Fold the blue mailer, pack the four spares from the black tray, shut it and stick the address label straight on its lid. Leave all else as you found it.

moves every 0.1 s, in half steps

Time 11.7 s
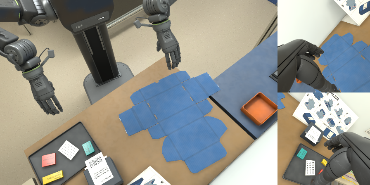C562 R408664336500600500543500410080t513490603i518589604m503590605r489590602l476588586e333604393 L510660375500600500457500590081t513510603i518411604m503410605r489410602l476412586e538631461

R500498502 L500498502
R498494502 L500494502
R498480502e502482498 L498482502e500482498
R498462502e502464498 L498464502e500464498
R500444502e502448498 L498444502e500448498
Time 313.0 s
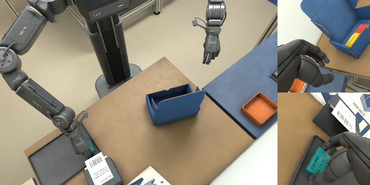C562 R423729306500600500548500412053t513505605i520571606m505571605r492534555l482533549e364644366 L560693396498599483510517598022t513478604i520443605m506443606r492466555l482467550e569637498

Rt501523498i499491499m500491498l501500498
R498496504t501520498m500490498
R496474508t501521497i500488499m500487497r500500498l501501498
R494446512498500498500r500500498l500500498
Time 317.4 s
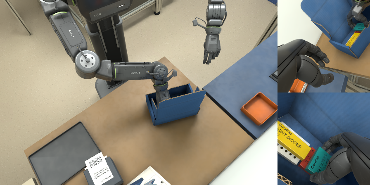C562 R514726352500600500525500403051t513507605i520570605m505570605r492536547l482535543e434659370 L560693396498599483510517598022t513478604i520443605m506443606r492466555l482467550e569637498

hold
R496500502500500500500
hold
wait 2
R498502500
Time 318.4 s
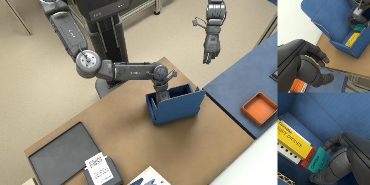C562 R514727352500600500524500403051t513507605i520570605m505570605r492536547l482535543e435660371 L560693396498599483510517598022t513478604i520443605m506443606r492466555l482467550e569637498

hold
hold
R496498502
hold
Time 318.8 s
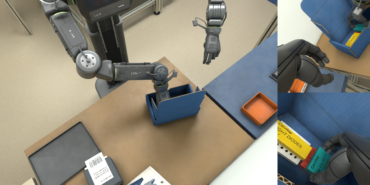C562 R514727352500600500524500403051t513507605i520570605m505570605r492536547l482535543e435660371 L560693396498599483510517598022t513478604i520443605m506443606r492466555l482467550e569638498

Rt500519498i499491499m500490498
Rt500509500i500496500m500495500
Rt500499500i500501500m500501500
Rt500499500
Rt500499500i500502500m500502500
Rt500498500i500502500m500502500
Rt500497500i500503500m500503500
hold
Rt500499500i500502500m500502500r500500502l500500502
Rr500498505l500498504
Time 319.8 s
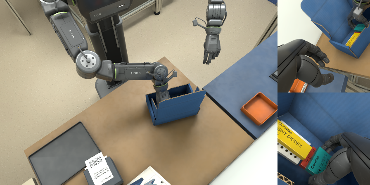C562 R514727352500600500524500403060t513502605i520575605m505575605r492536547l482535543e435660371 L560693396498599483510517598022t513478604i520443605m506443606r492466555l482467550e569638498

Rt500501500m500501500r500499503l500499503
R498494502r500498505l501498504
R498488502r500499504l500500502
R498462502500498500500
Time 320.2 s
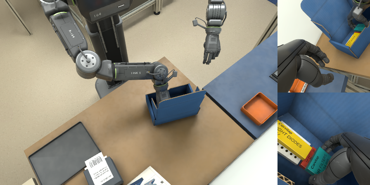C562 R514726352500600500524500403060t513503605i520575605m505575605r492534553l482533548e435660371 L560693396498599483510517598022t513478604i520443605m506443606r492466555l482467550e569638498

R496432502500494500500l500500501e493450476
R492412510496486496500r500500501l501499502e487422465
R485410521492478494500e480404461
R475426531484472491500e475410465
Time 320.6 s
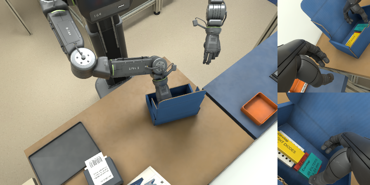C562 R513714354501600498530497405060t513503605i520575605m505575605r492534555l482533550e432650366 L560693396498599483510517598022t513478604i520443605m506443606r492466555l482467550e569638498

R468446539480468489500e469430471
R462462544476466489500e461452476
R460470546475466487500e459470480
R460472546475466487500e461478484
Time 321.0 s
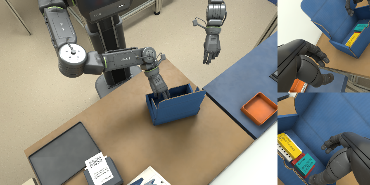C562 R508707359509598485547483413060t513503605i520575605m505575605r492534555l482533550e426640361 L560693396498599483510517598022t513478604i520443605m506443606r492466555l482467550e569638498

R462474548475466487500
R470480537480472489500
R481488523
hold
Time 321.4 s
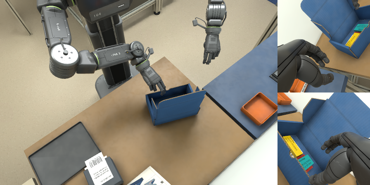C562 R504703365519595476558469425060t513503605i520575605m505575605r492534555l482533550e421638359 L560693396498599483510517598022t513478604i520443605m506443606r492466555l482467550e569637498

hold
hold
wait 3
R494498500
hold
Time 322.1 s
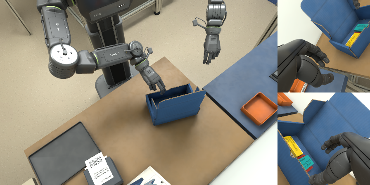C562 R504703366519595476559469425060t513503605i520575605m505575605r492534555l482533550e420638359 L560693396498599483510517598022t513478604i520443605m506443606r492466555l482467550e569637498

hold
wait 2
Rt500499500i500502500
Rt500496500i499506500m500503500r500499505l500500502
Rt500491500i498510500m499508501r499504527l501498514
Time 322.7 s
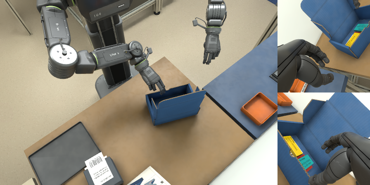C562 R503703366519595476559469425064t513501605i520579605m505577605r492533558l482532551e420638359 L560693396498599483510517598022t513478604i520443605m506443606r492466555l482467550e569637498

Rt500489499i498510499m498512500r497528545l498512535
Rt500491498m498511499r497547542l494540538
Ri499504499m499507499r498552521l491554523
Rt500497499l495544503
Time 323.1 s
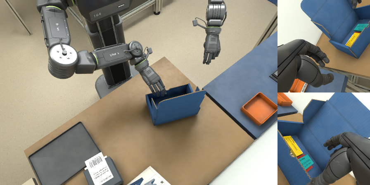C562 R503703366519595476559469425080t513491603i518588604m503589605r489580604l476574592e420638359 L560693396498599483510517598022t513478604i520443605m506443606r492466555l482467550e569637498

Rr501517498l500519496
Rl501508496
hold
Li500499500
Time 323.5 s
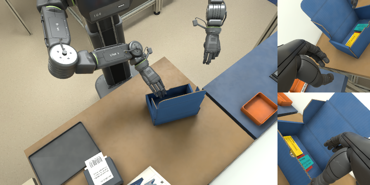C562 R503703366519595476559469425080t513489603i517589604m503589605r490590602l476587586e420638359 L560693396498599483510517598022t513478604i520443605m506443606r492466555l482467550e569637498

Lt500507501i500490500m500496500r500500502
Lt500525501i500471498m500484501r499498515l501502505
Lt499541494i499461493m499462495r497477537l499493526
Lt498543487i498459486m498456489r496441537l495463538
